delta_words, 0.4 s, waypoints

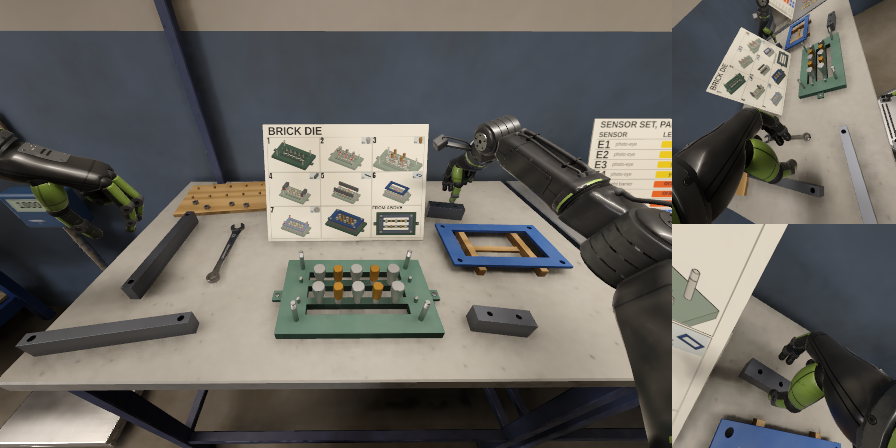R 331 356 595, 0 100 -1, 18 1 98, 49, tips 15 15 124, 23 79 125, 6 80 125, -10 40 67, -21 39 60. L -361 242 297, 0 100 0, -86 0 -51, 29, tips 15 -24 124, 23 -69 126, 7 -69 125, -10 -40 66, -21 -39 60. Base. Camera 441, 0 62 78, 100 0 0

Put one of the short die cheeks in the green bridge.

R down 25 away 2 tipaway 1 cw 1 open 1t500499500i500500500m500500500r500500500l500500500 L up 1 near 1 close 1t500500500r500500500l499500500 B500500500
